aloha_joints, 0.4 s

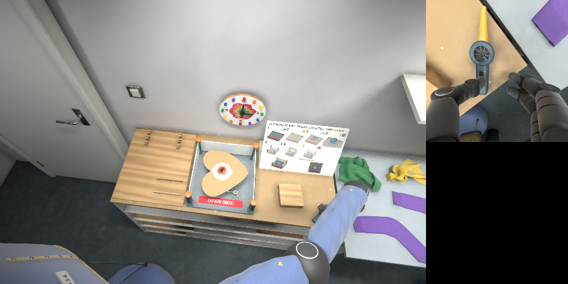R joints 80 39 -118 32 -63 24 -160, 908 -704 53, 0 1 -100, -32 -95 -1, 43, tips 0 -33 176, 15 33 178, -15 33 178. Torso joints 859. Base. Camera 334 -393 1312, 44 28 -85, 53 -85 0
[1.403, 0.675, -2.068, 0.560, -1.100, 0.422, -2.788, 0.28, 0.000, -0.033, 0.176, 0.015, 0.033, 0.178, -0.015, 0.033, 0.178, 0.859, 0.000, 0.000, 0.000]

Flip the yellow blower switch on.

[1.383, 0.609, -2.153, 0.441, -1.074, 0.527, -2.793, 0.29, 0.000, -0.034, 0.176, 0.015, 0.033, 0.178, -0.015, 0.033, 0.178, 0.858, 0.000, 0.000, 0.000]
